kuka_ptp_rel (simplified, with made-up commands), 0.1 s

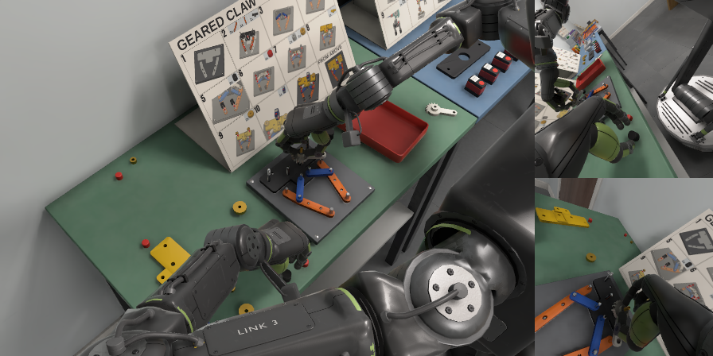R joints 71 34 -94 115 38 -58 58, 434 -17 56, 0 3 -100, 81 58 2, 4, tips 18 33 106, 19 59 108, 6 45 63, -10 42 56, -22 42 51. L joints 105 65 -141 129 101 -26 -47, 278 181 45, -2 0 -100, -1 100 0, 25, tips 15 -26 125, 23 -67 125, 6 -67 125, -10 -40 66, -21 -39 60. Torso joints 385. Base. Camera 16 492 915, 40 -40 -82, -70 -71 0

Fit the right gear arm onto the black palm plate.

R: PTP_REL {A1 -0.09, A2 -0.03, A3 -0.03, A4 -0.18, A5 -0.05, A6 0.13, A7 -0.08}
R: GRIP(0.0)
L: PTP_REL {A1 -0.03, A2 0.02, A3 0.02, A4 -0.03, A5 0.07, A6 -0.02, A7 -0.10}
L: GRIP(25.6)
